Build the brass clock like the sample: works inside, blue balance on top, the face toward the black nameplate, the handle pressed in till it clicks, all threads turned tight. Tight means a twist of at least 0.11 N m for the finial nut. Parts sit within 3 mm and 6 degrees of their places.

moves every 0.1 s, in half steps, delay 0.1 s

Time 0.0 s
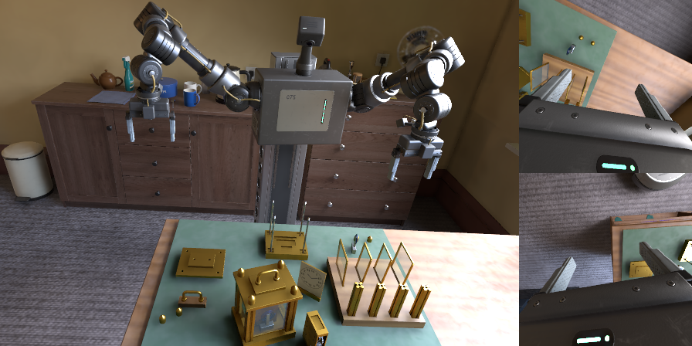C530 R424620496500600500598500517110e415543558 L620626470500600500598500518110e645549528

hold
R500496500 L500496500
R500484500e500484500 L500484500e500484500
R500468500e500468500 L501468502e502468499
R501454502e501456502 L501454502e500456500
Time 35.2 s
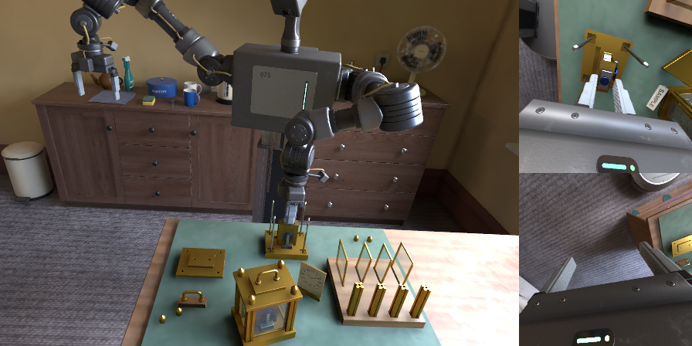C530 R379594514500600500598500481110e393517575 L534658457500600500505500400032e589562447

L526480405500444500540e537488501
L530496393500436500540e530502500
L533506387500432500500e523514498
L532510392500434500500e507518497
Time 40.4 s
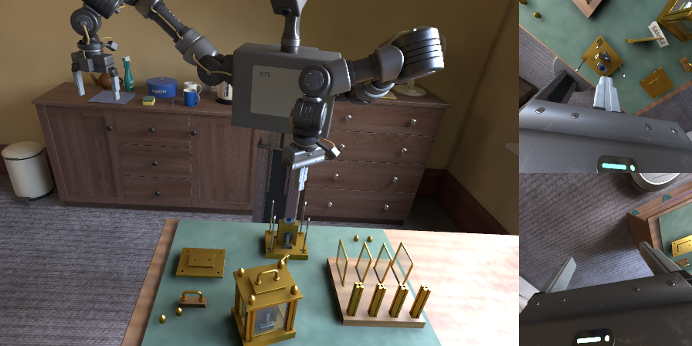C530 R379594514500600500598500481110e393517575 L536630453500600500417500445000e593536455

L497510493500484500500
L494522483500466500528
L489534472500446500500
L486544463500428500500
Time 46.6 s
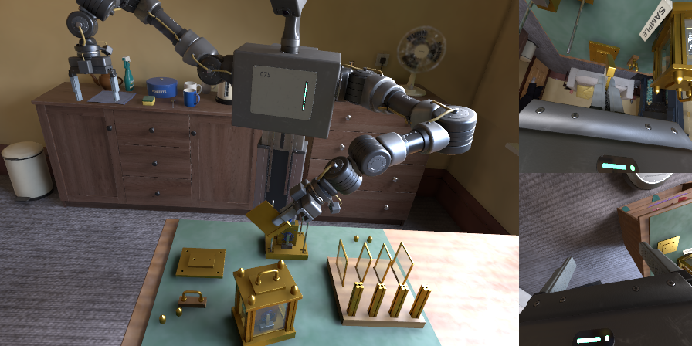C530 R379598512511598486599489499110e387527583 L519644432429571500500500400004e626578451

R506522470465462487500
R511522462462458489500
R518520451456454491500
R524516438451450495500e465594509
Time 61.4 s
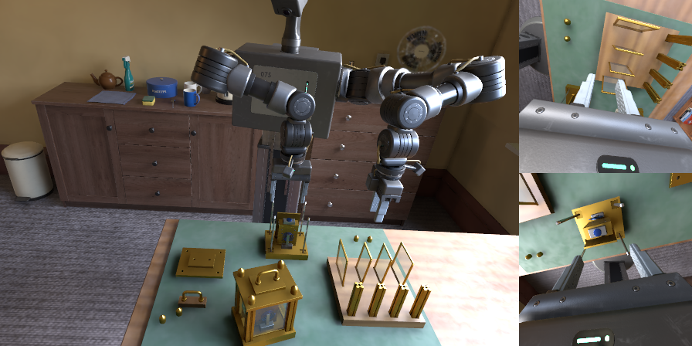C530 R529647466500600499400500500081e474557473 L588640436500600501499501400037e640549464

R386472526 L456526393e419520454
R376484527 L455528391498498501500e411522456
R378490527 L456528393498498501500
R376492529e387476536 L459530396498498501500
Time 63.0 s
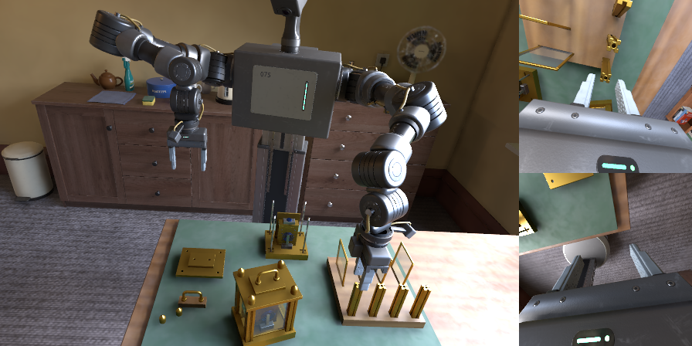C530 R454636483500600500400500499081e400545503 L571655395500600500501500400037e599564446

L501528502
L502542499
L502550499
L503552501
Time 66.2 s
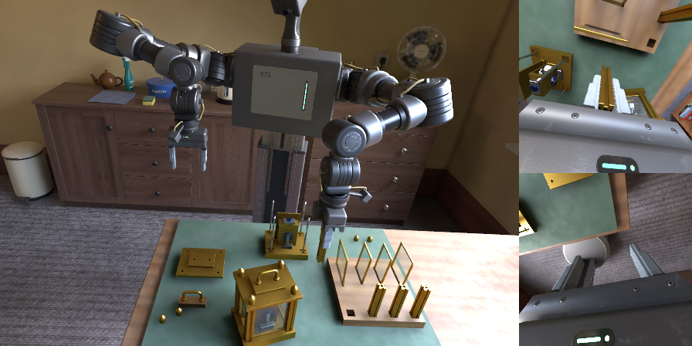C530 R454636483500600500400500500081e401544503 L549649427500600499502499400018e602558448

L433454600e455446511
L435454599e449446513
L435454599e445458512
L432454598e438464512
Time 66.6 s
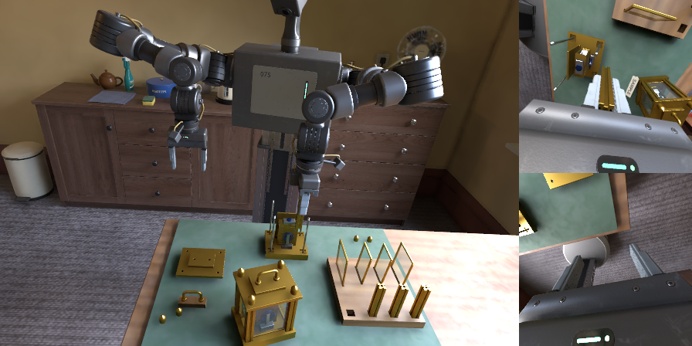C530 R454636483500600500400500500081e401544503 L535639449500600499501499400018e592547450

L435458595e435468516
L439466589e436472518
L454488566
L473508542
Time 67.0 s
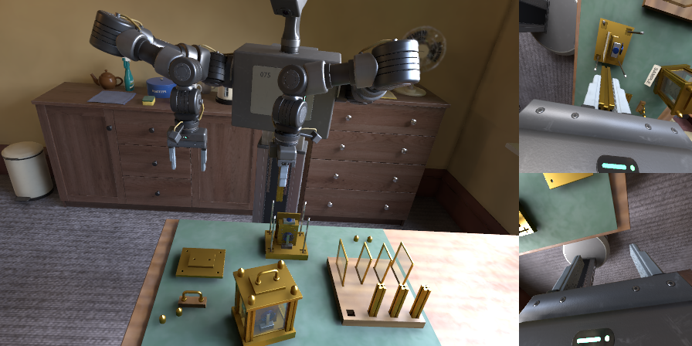C530 R454636483500600500400500500081e401545503 L523632466500600499501499400018e581542453

L490512519
hold
hold
hold
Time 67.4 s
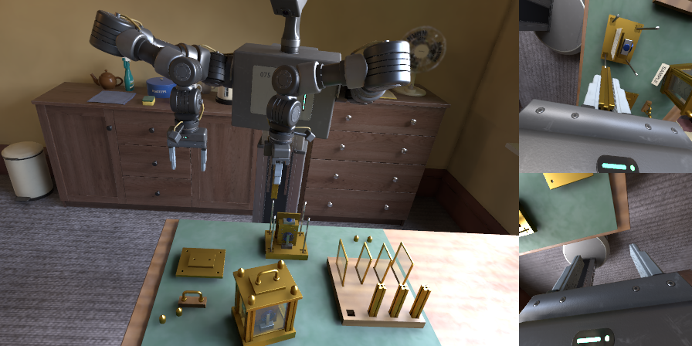C530 R454636483500600500400500499081e401545503 L521634469500600500502500400018e576543454

L498502501
L500506500
L500510500
L500512500
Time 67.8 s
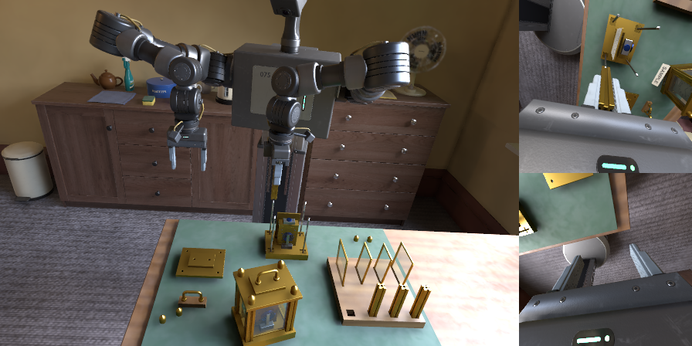C530 R454636483500600500400500500081e401545503 L521635469500600500502500400018e576543453

L500514500
L500514500
L500512500
L500510500
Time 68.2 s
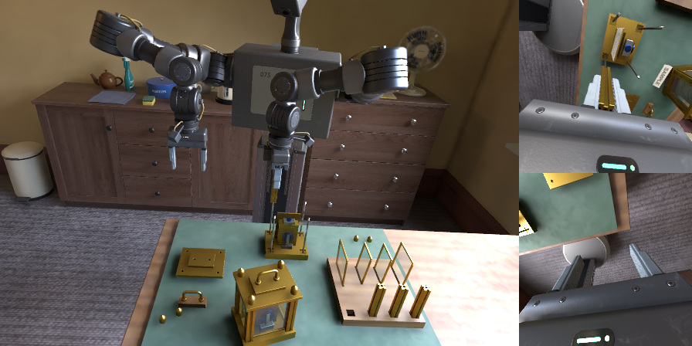C530 R454636483500600500400500500081e401545503 L521639469500600500502500400018e575546452

hold
hold
hold
L503516501
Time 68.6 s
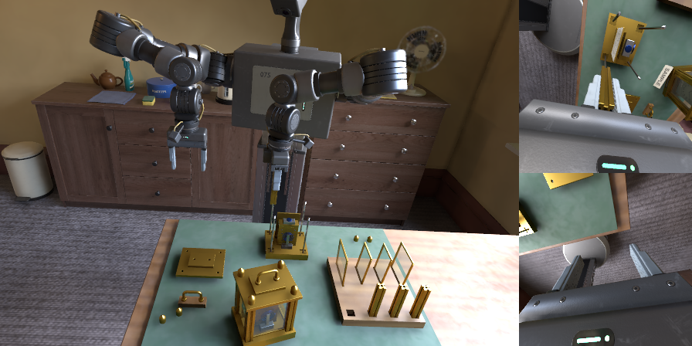C530 R454636483500600500400500500081e401545503 L521640469500600500502500400018e575547452

L502534499
L500548500
L500556500
L501562502
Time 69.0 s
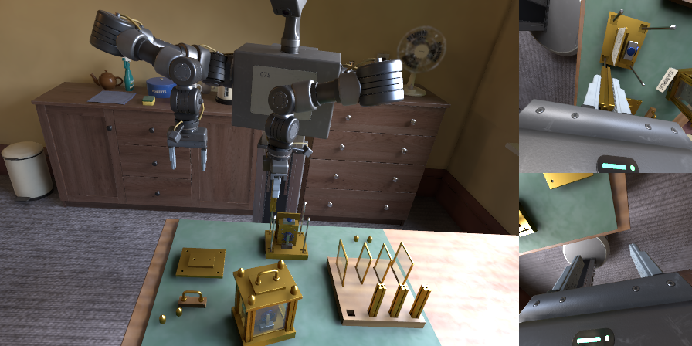C530 R454636483500600500400500500081e401545503 L521650469500600500502500400018e573555450

L499564503e483544494
L500562500
L500560500
L500550500
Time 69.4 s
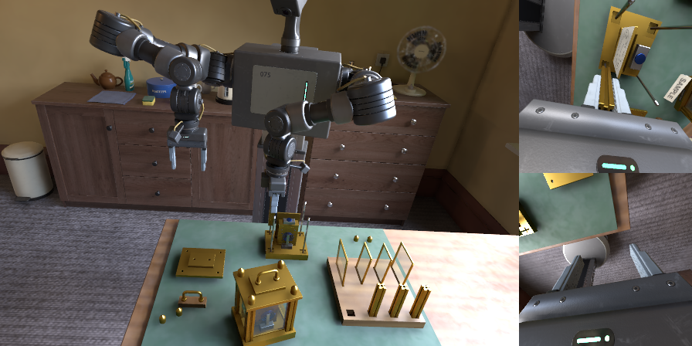C530 R454636483500600500400500500081e401544503 L521662469500600500502500400018e571563449

L500538500
L501526502
L501516502
L500506500
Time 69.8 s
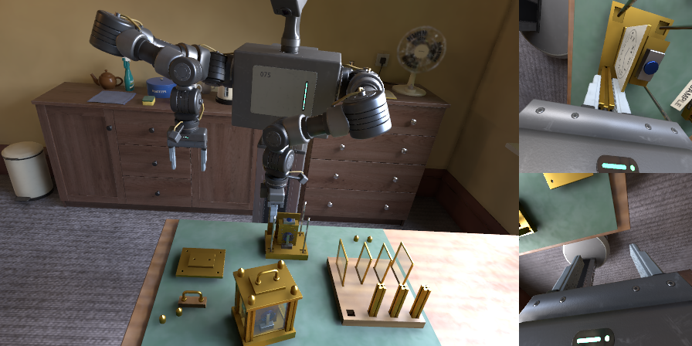C530 R454636483500600500400500499081e401544503 L521670469500600500502500400018e570571448

hold
hold
L500500500500500500510
L500500500500500500509
hold
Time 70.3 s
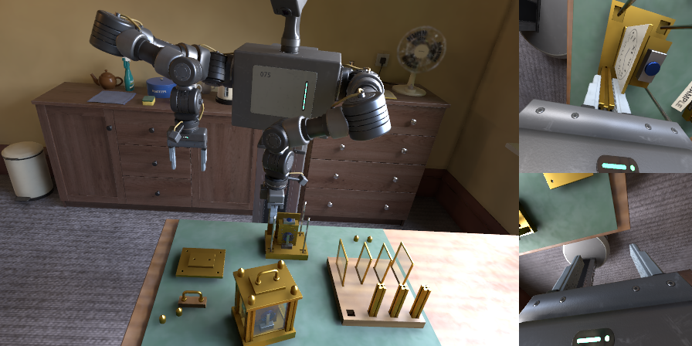C530 R454636483500600500400500500081e401544503 L521671469500600500502500400028e569572448

hold
hold
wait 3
L501476502
L501450502
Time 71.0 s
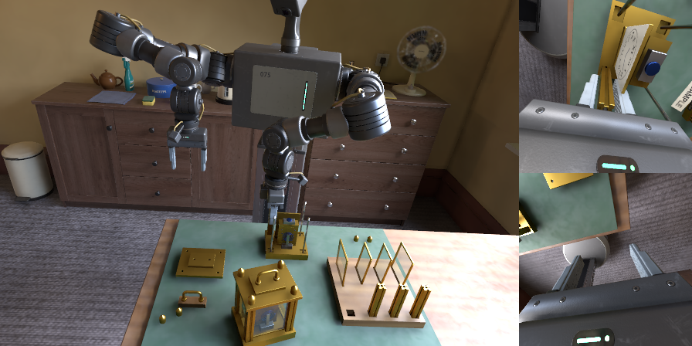C530 R454636483500600500400500500081e401544503 L521669469500600500502500400027e570570448

L502430499
L503420497e512430510
L511412485
L526412471500500500509
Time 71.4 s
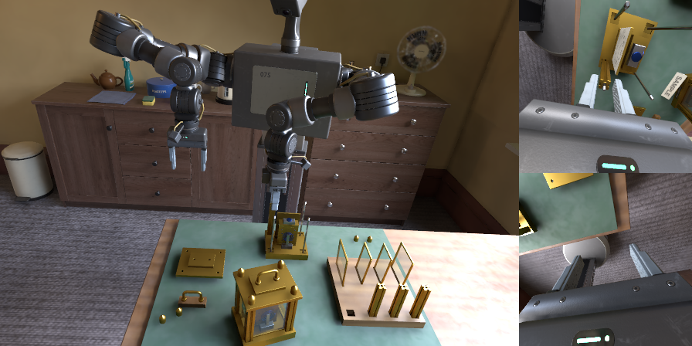C530 R454636483500600500400500499081e401545503 L522652468500600500502500400027e574556450

L548432446
L567456424
L576480412
L577496409
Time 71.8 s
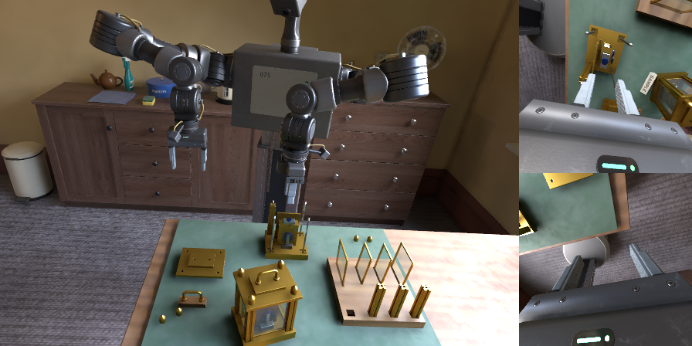C530 R454636483500600500400500500081e401545503 L533641455500600500502500400036e587549450

L577506409e569502502
L576512412
L578514411
L580518410
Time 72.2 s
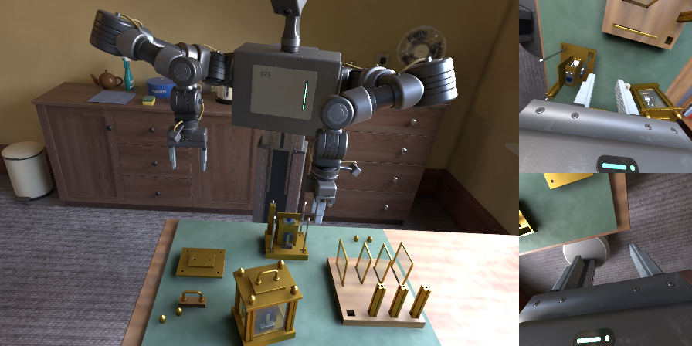C530 R454636483500600500400500500081e401544503 L550643435500600500501500400036e603550450

L579520409
L577518409
L575518410e513512500
L572518413
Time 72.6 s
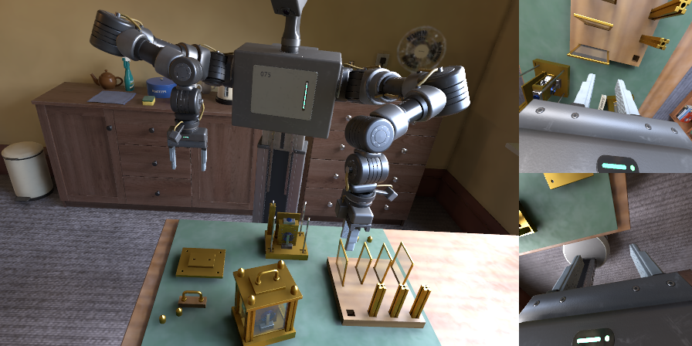C530 R454636483500600500400500500081e401544503 L570647413500600501502501400036e612555450

L571520416
L565524422
L545530445e485540489
L523532470e490538491
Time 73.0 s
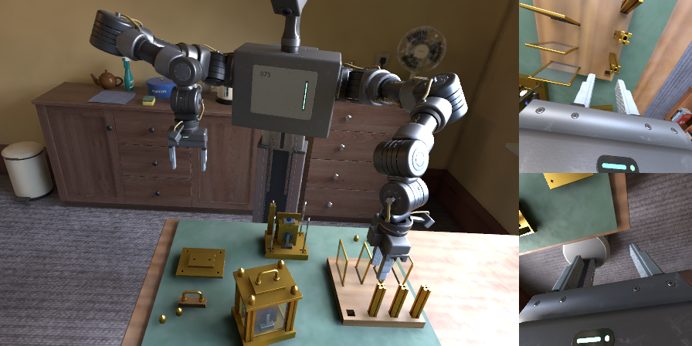C530 R454636483500600500400500500081e401544503 L582651398500600500502500400036e611559449

L508520488
hold
hold
L498500501500500500500
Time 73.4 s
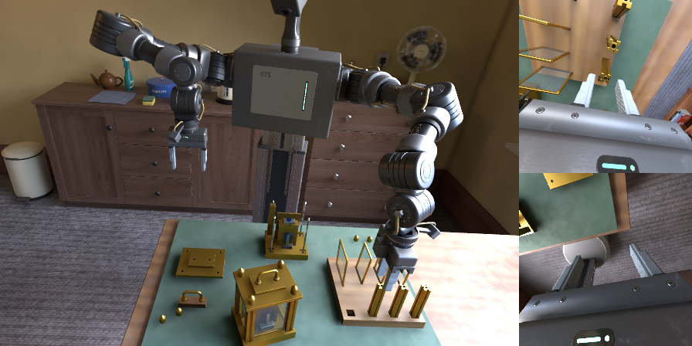C530 R454636483500600500400500499081e401544503 L584655395500600500501500400036e610564448

hold
hold
hold
hold
L501514502
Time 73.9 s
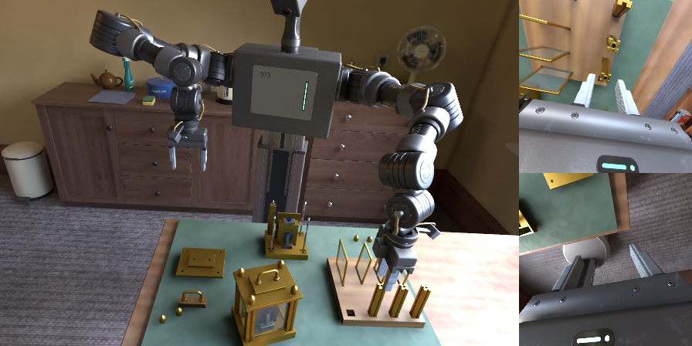C530 R454636483500600500400500500081e401544503 L584655395500600500502500400036e610564448

L500530500
L500542500
L500548500
L500552500e500548496
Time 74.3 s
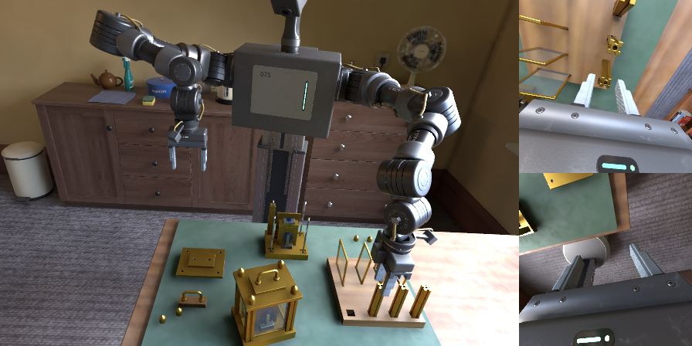C530 R454636483500600500400500500081e401544503 L584661395500600500501500400036e609568447

L501550502e500544496
L503542501
L500530500500500500464
L500514500
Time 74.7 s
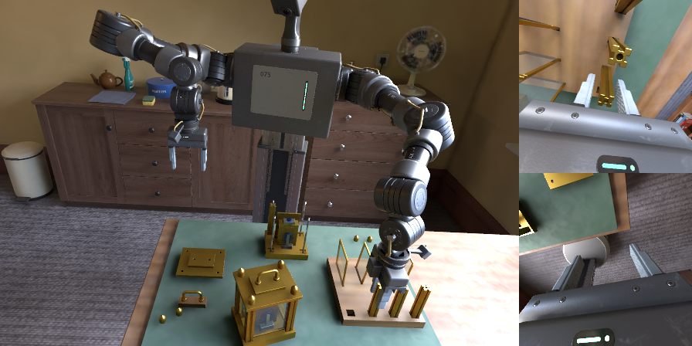C530 R454636483500600500400500500081e401544503 L584671395500600500501500400036e608576446

L501504502
hold
hold
hold
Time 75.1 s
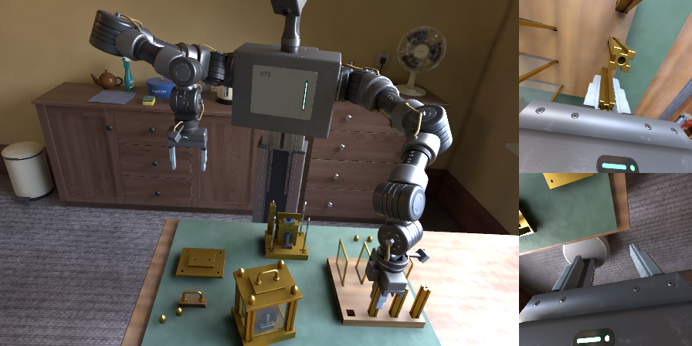C530 R454636483500600500400500500081e401544503 L584673395500600500502500400018e608578446

hold
hold
L500476500
L498448501
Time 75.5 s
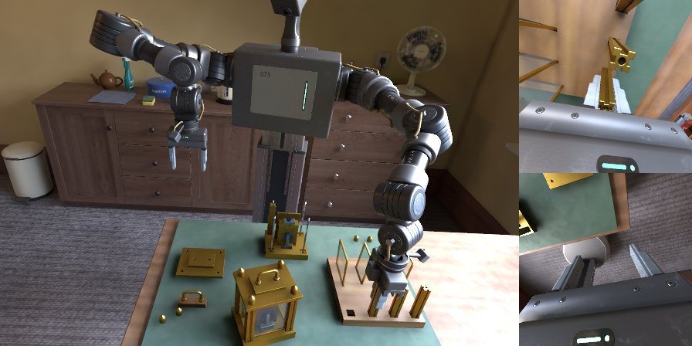C530 R454636483500600500400500500081e401544503 L585673395500600500502500400018e608578446

L490422508
L477404519
L459400534
L440406550
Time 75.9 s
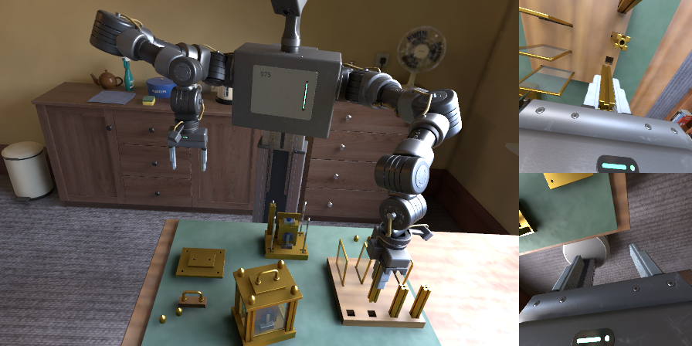C530 R454636483500600500400500499081e401544503 L581655398500600500502500400018e611568448

L424424565e490432512
L412440573e476436511
L406454580e465444509
L406464580e455454506
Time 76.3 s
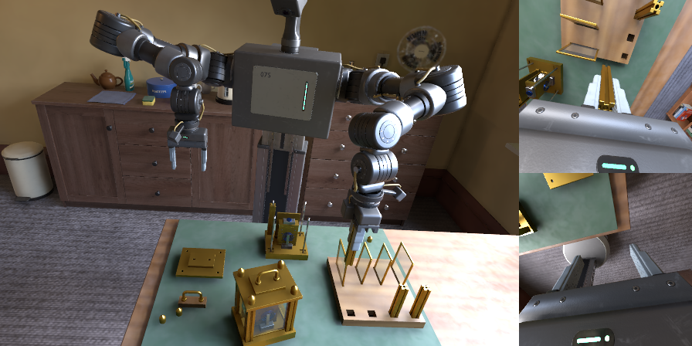C530 R454636483500600500400500500081e401545503 L564640412500600500502500400018e610554450

L403472583e449470502
R500500500 L403478583502500499500e442480500
L404480581e433474504
L402480581e425464511
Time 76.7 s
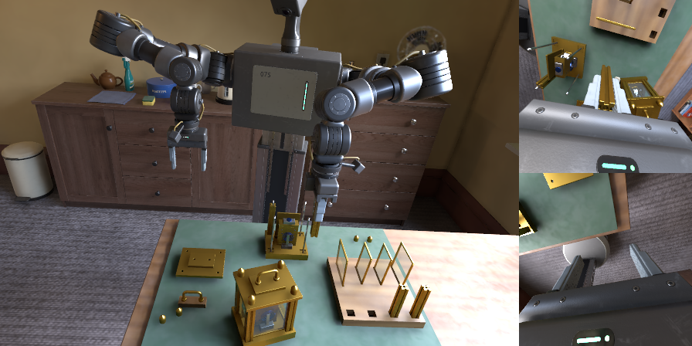C530 R454636483500600500400500499081e401544503 L544634430501600500502500400018e599546451

L404482581e423474512
L413488575e425486511
L439504553
L464520530
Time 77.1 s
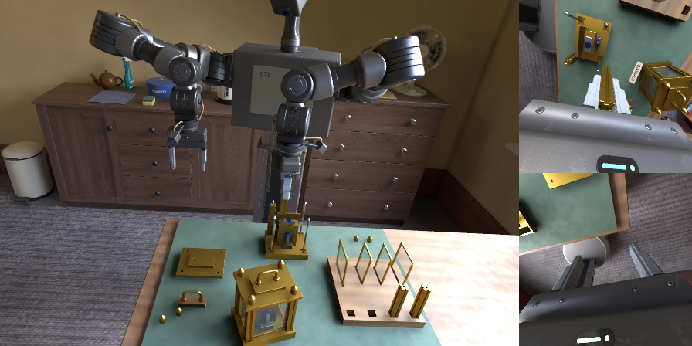C530 R453636483500600500400500500081e401544503 L523632448501600500502500400018e580541454

L485518512
hold
hold
hold
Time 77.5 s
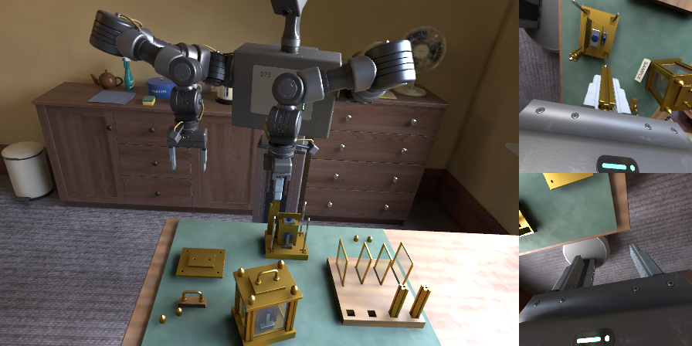C530 R454636483500600500400500499081e401544503 L521634449501600500502500400018e578543453

L501502502
L500506500
L502510499
L500512500
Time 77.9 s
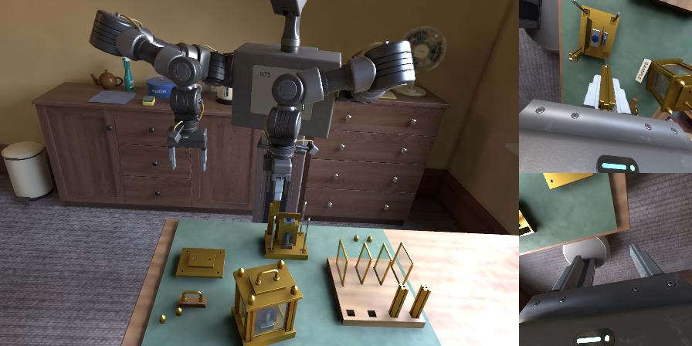C530 R454636483500600500400500500081e401544503 L521635449501600500502500400018e578543453

L500512500
L500512500
L501512502
L501510502
